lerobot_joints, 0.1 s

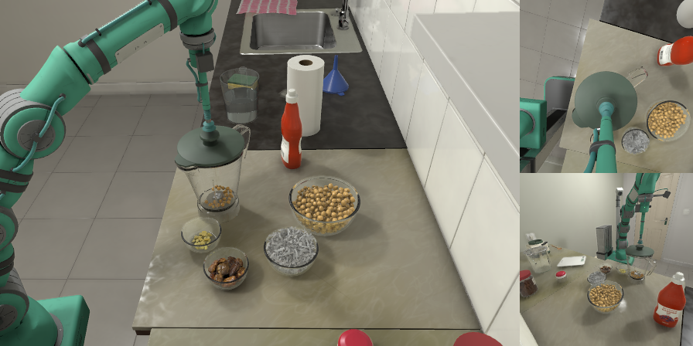R joints 60 16 15 42 -51 135 53, 333 -478 1255, 0 0 -100, 27 -96 0, 40. Torso joints 526. Camera -538 -492 1809, 77 -9 -63, -14 -99 -3
{"j1.pos": 60.2, "j2.pos": 16.4, "j3.pos": 15.5, "j4.pos": 41.7, "j5.pos": -50.7, "j6.pos": 135.3, "j7.pos": 53.4, "grip.pos": 100, "t1.pos": 526.1}

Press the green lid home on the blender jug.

{"j1.pos": 60.2, "j2.pos": 22.8, "j3.pos": 6.8, "j4.pos": 38.9, "j5.pos": -58.4, "j6.pos": 145.7, "j7.pos": 45.7, "grip.pos": 100, "t1.pos": 526.1}
